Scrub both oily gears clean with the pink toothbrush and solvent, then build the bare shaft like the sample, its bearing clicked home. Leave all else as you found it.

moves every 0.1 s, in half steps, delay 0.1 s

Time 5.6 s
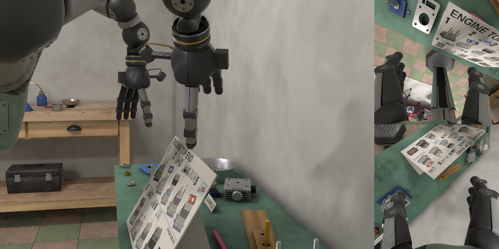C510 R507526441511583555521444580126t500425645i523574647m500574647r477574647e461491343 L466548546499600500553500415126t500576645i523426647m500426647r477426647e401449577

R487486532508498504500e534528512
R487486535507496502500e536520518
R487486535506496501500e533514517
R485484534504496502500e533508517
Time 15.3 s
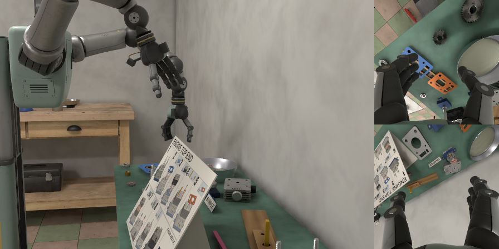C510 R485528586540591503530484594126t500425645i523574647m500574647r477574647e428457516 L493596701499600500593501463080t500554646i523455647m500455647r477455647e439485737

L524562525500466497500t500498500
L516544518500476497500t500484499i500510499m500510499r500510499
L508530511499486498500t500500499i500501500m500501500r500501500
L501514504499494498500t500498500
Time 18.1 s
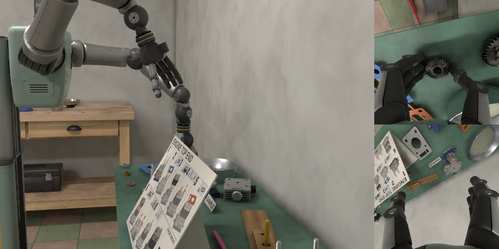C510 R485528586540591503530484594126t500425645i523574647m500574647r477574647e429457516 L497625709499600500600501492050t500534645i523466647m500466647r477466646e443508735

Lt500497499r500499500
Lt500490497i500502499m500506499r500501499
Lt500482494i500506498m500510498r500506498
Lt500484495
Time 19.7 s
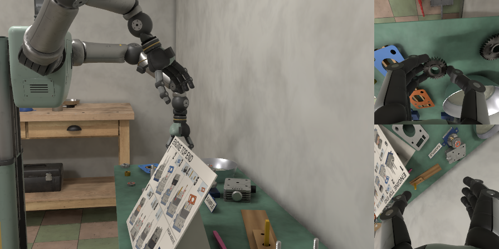C510 R495532577549587498548475584103t500438646i523559647m500559647r477559647e430463513 L492612706499600491599502510044t500528644i523476645m500467647r477474646e437502745

R588548431511554512500t500506500i500489500m500489500r500489500e541510524 L457434480480460510500
R585558430508548524500t500507499i500490500m500490500r500490500 L468454484484472509500
R579568432504538532500t500508499i500489500m500489500r500489500 L480472490489482506500
R570580437500526533500t500510500i500489500m500489500r500489500 L489486496
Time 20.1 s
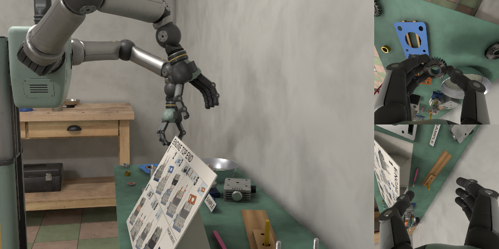C510 R513542562538592488578476558083t500445645i523546647m500546647r477546647e438466518 L484598702498597477593511536044t500528644i523476645m500467647r477474646e427499755

R555588443497512530500t500510500i500488500m500488500r500488500 L494494499497498502500
R537596447500500520500t500510500i500488500m500488500r500488500e552538538
R524606449501494512500t500510500i500488500m500488500r500488500e533556510
R511612452504496502500t500510500i500495500m500495500r500495500e521580484
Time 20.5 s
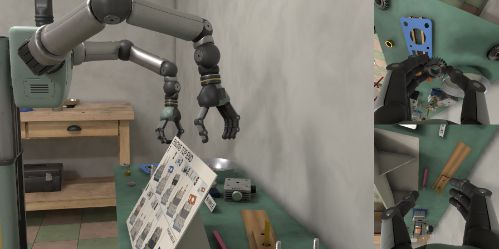C510 R526562549515598484587495549059t500455645i523532647m500532647r477532647e451472528 L483597701497596474591514540044t500528644i523476645m500467647r477474646e426499757

R502614453508502497500t500511500i500495500m500495500r500495500e503592465
R494612446510512497500t500511500i500496500m500496500r500496500e496590465
R489608443513520500500t500512500e497584477
R486598445514524505500t500505499i500497499m500497499r500497499e499570488
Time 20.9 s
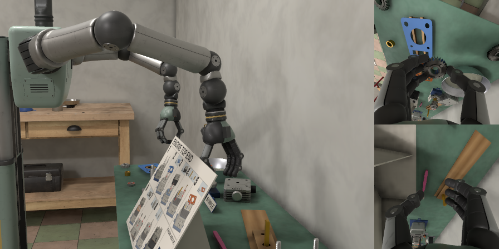C510 R528587538513599489589493546040t500467645i523524646m500524646r477524646e453490522 L483597701497596474591514540044t500528644i523476645m500467647r477474646e425498757

R483586448514528509500t500517495i500490498m500490498r500490498 L498498501
R483570455511528512500t500502500i500500501m500500501r500500501
R485554464508526511500t500503500i500499500m500499500r500499500
R488540474506518508500t500497502i500504501m500504501r500504501
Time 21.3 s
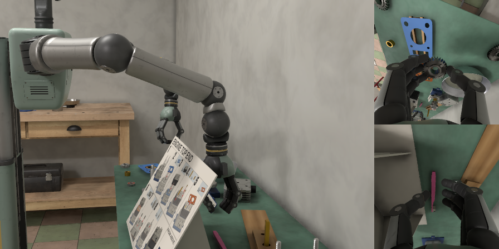C510 R525607526505600497596496527022t500479643i523518646m500518646r477518646e454503522 L483597701497596474591514540044t500528644i523476645m500467647r477474646e425499757

R492524486504510505500
R494510495501506502500
hold
R498496501500500500500i500501500m500501500r500501500
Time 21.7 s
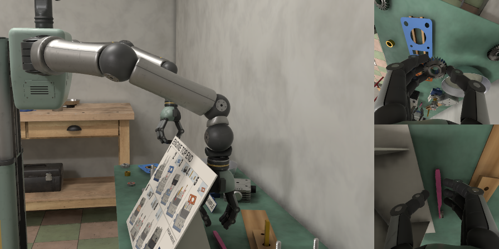C510 R523614522500600500598500517028t500476645i523521647m500521647r477521647e456507524 L483597701497596474591514540044t500528644i523476645m500467647r477474646e425499757

R498496501
hold
Rt500502500i500498500m500498500r500498500
R500506500t500503500
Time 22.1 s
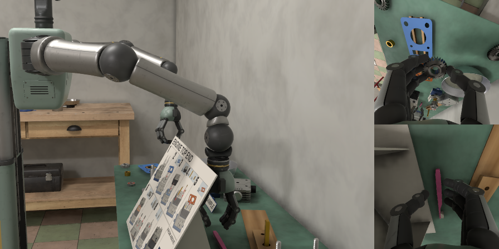C510 R523613522500600500598500517029t500476645i523522647m500522647r477522647e456508524 L483597701497596474591514540044t500528644i523476645m500467647r477474646e425499757

R503518500t500509497i500495499m500495499r500495499
R504534502t500502500i500499500m500499500r500499500
R504542502t500499500
R502536499t500497501
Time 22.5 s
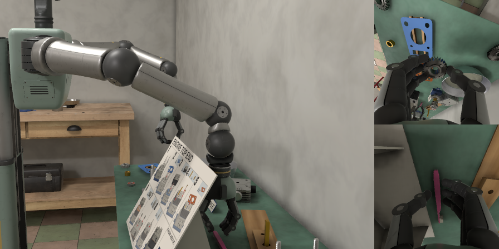C510 R524619522500600500598500517021t500481644i523519646m500519646r477519646e457511527 L483597701497596474591514540044t500528644i523476645m500467647r477474646e425499757

R498524501i500501500m500501500r500501500
R496510501
R496502501 Li500503500m500518496r500507498
hold
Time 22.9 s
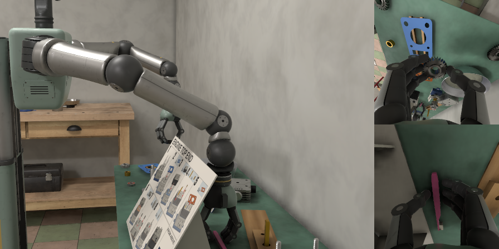C510 R525624522500600500598500517024t500478645i523520646m500520646r477520646e459515529 L483597701497596474591514540044t500528644i523476645m500467647r477474646e425499757

hold
Rt500501500i500499500m500499500r500499500
Rt500504500i500496500m500496500r500496500
hold
Rt500504500m500496500r500496500
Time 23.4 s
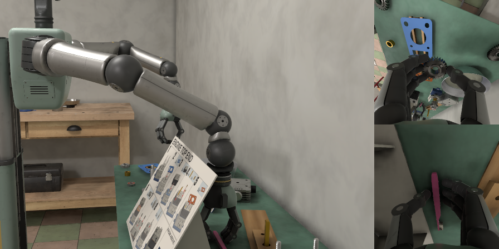C510 R525624522500600500598500517022t500479645i523519646m500519646r477519646e459515529 L483597701497596474591514540044t500528644i523476646m500467647r477475646e425499757

Rt500504500i500496500m500496500r500496500
Rt500504500m500496500r500496500
Rt500504500i500496500m500496500r500496500
R498502501t500504500i500496500m500496500r500496500
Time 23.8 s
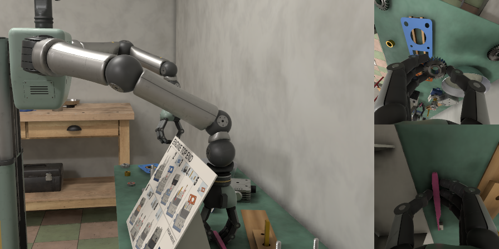C510 R525624522500600500598500517013t500484645i523515646m500514646r477514646e459515529 L483597701497596474591514540044t500528644i523476646m500467647r477475646e425499757

R498502501t500499500m500501500r500495500
Rt500507497i500498499m500497499r500497499
Rt500522489i500490496m500489495r500490495
Rt500535479i500483492m500481492r500483492
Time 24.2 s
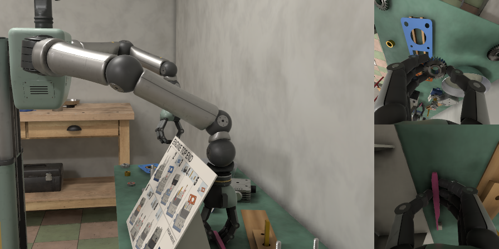C510 R525624522500600500598500517012t500484645i523512646m500513646r477512647e459515530 L483597701497596474591514540044t500528644i523476646m500467647r477475646e425499757

Rt500537475i500480490m500480490r500480490
hold
Rt500535476m500479490
Rt500534477r500479490
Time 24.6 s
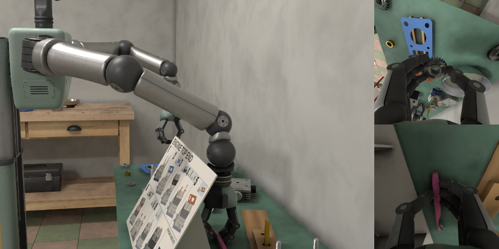C510 R525624522500600500598500517007t500487643i523512646m500512646r477511646e459515530 L483597701497596474591514540044t500528644i523476646m500467647r477475646e425499757

hold
R496498501
R496488501
R496474501
R496452501
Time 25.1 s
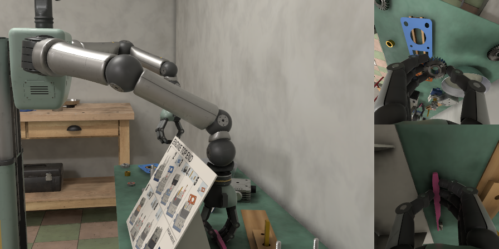C510 R525623522500600500598500517007t500487643i523512646m500512646r477511646e459515529 L483597701497596474591514540044t500528644i523476646m500467647r477475646e425499757

R497432502
R499412506500496500500
R500400513500488500500e496444491
R502396529500476497500e490438487
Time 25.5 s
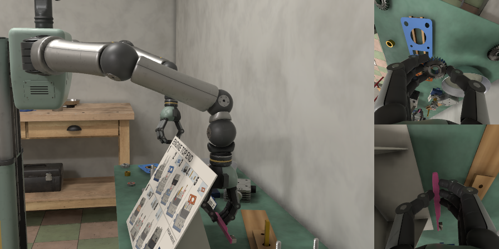C510 R525608523501600500598499520007t500487643i523512646m500512646r477511646e456507525 L483597701497596474591514540044t500528644i523476646m500467647r477475646e425499757

R502400546500462493500e486440488
R506410564498444491500e488448494
R508420580499428488500
R511430597496414485500
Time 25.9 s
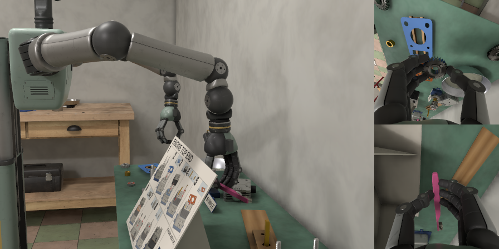C510 R527587534507600501585494552007t500487643i523512646m500512646r477511646e452494521 L483597701497596474591514540044t500528644i523476646m500467647r477475646e425499757

R514440607492406483500
R516448616488400481500
R514458620484398479500e516464531
R513466623481398479500e522470539
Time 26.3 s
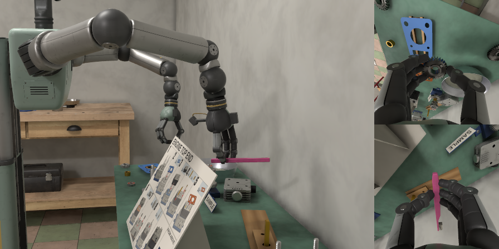C510 R531575557519598503530492595007t500487643i523512646m500512646r477511646e452486523 L483597701497596474591514540044t500528644i523476646m500467647r477475646e425499757

R514474620480402480500e527486542
R515486622476402478500
R516492626472402476500
R514496627469404476500e539496568
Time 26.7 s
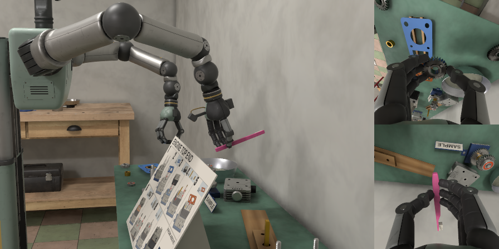C510 R535571583533594505457510590007t500487643i523512646m500512646r477511646e457482531 L483597701497596474591514540044t500528644i523476646m500467647r477475646e425499757

R515498625466406475500e539500574 Lt500484496i500504499
R516500626462406476500
R516500626458408474500
R516500626455408474500e531502600
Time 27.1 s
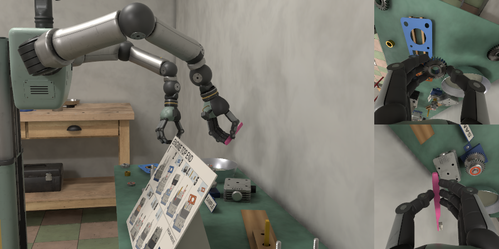C510 R539571611545589507415540535007t500487643i523512646m500512646r477511646e465480547 L483597701497596474591514540044t500528645i523476646m500467647r477475645e425499757

R515502625452412474500
R513506626449412473500
R515508625447414473500e513514616
R515512622445418471500t500533478i500479490r500479489e508528617
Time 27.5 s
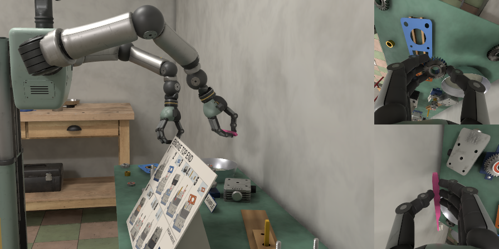C510 R543572638557582509426555462007t500487643i523512646m500512646r477511646e470479570 L483597701497596474591514540044t500528645i523476646m500467647r477475645e425499757

R514518617445424471500e502536612
R512522602451434475500e499544601
R507530585454444480500e495552586
R506532564464458482500e495554566
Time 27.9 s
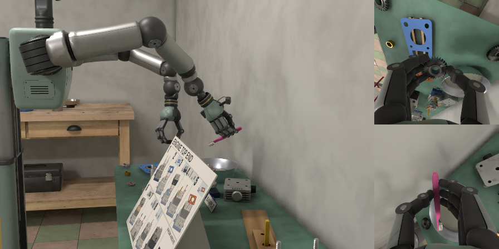C510 R547577663566574511470540413007t500487643i523512646m500512646r477511646e471485593 L483597701497596474591514540044t500528645i523476646m500467647r477475645e425499757

R506528544475472487500e494546548
R503524523487484492500e499542526
R499520508495492496500e500530510
R499512498e502522503
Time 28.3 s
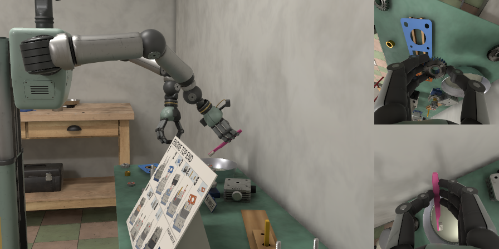C510 R548583672570571511490526404007t500487643i523512646m500512646r477511646e470494604 L483597701497596474591514540044t500528645i523476646m500467647r477475645e425499757

Re500510503
hold
hold
R496498498500500500500
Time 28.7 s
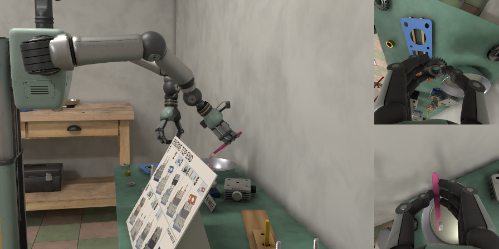C510 R548584672570570512491525404007t500487643i523512646m500512646r477511646e470496604 L483597701497596474591514540044t500528645i523476646m500467647r477475645e425499757

hold
R492502493
R484510489
R478526487
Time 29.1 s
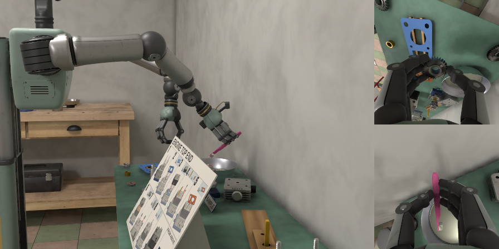C510 R547585672570570512491525404007t500487643i523512646m500512646r477511646e470496604 L483597701497596474591514540044t500528645i523476646m500467647r477475645e425499757

R475546487
R481558492
R492556499e502556503
R498544504e500556503
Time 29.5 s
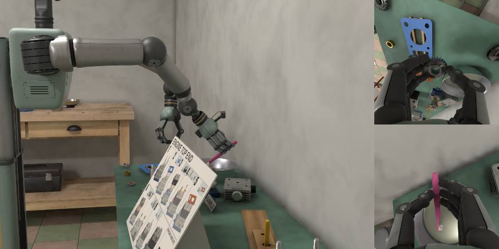C510 R543595670570570512491525404007t500487643i523512646m500512646r477511646e471500603 L483597701497596474591514540044t500528645i523476646m500467647r477475645e425499757

R501532504
R497514500
R492502486
R491500479t500533479m500478489
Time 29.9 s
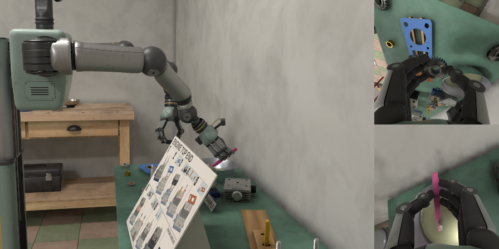C510 R543601671570570512491525404007t500487643i523512646m500512646r477511646e470508603 L483597701497596474591514540044t500528645i523476646m500467647r477475645e425500757

R495498484
R498498494
R501498504
R500498507
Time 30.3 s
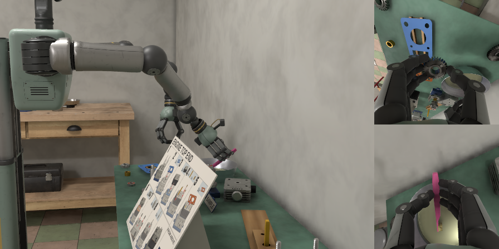C510 R543601669570570512491525404007t500487643i523512646m500512646r477511646e471507601 L483597701497596474591514540044t500528645i523476646m500467647r477475645e425500757

hold
hold
hold
hold
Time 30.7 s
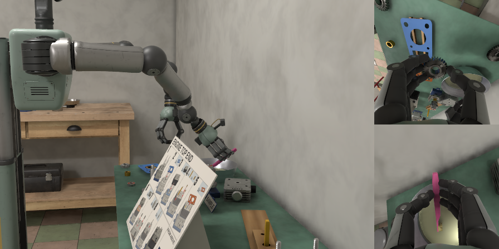C510 R543601670570570512491525404007t500487643i523512646m500512646r477511646e471508602 L483597701497596474591514540044t500528645i523476646m500467647r477475645e425500757

hold
R499498496
R498498494
hold
R499498496
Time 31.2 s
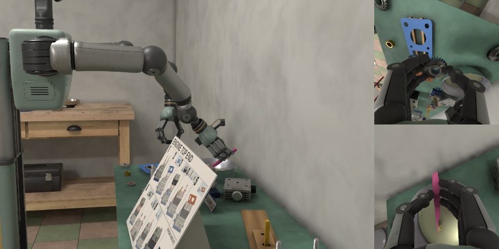C510 R543601669570570512491525404007t500487643i523512646m500512646r477511646e471507602 L483597701497596474591514540044t500528645i523476646m500467647r477475645e425500757

hold
L498496497
R498488497 L497494490498494501500
R498474497 L494488479495488504500
R496456495502498503500 L492482463489482506500
